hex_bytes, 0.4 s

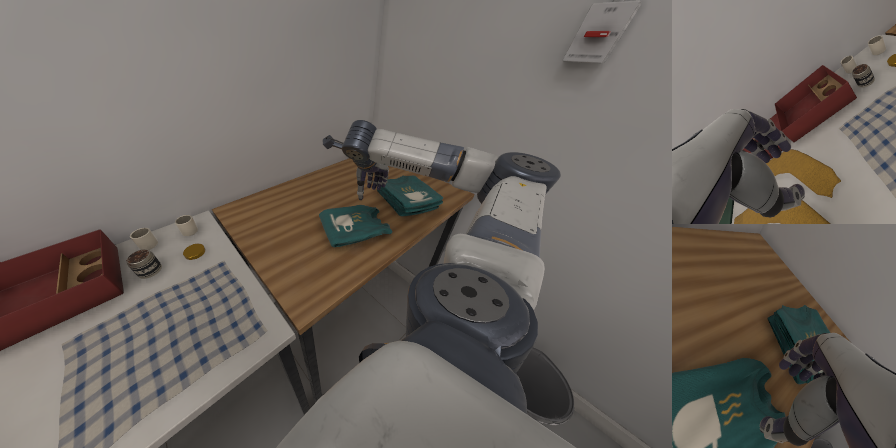R 98 382 625, 1 100 2, 51 -2 86, 60, tips 15 9 124, 21 85 126, 4 84 125, -13 85 122, -28 87 109. L -506 260 -26, -16 97 20, 60 26 -75, 41, tips 15 -18 124, 21 -75 126, 4 -75 125, -12 -75 121, -28 -77 109. Base. Head -52 40. Camera 527, 0 64 77, 100 0 0

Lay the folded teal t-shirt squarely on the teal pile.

8097E88E6839804B385E4800800800800800800800800800800800800800800800800800800800800800909800800800800800800800800800800800800800800800800800800800800
